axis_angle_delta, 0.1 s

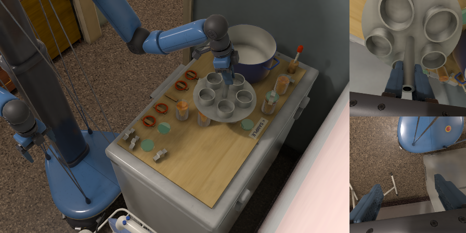R 175 -215 953, 0 0 -100, 0 100 0, 94. L 605 340 1104, 29 10 -95, -34 94 0, 20. Base. Camera 922 -406 2000, -35 46 -82, 81 59 -1

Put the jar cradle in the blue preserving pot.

right position: -0.1 0.0 0.0
left position: -1.4 5.1 1.0; rotation: 0.00 0.01 1.00 4.8; gripper: 0.0
base: 0.0 0.0 0.0
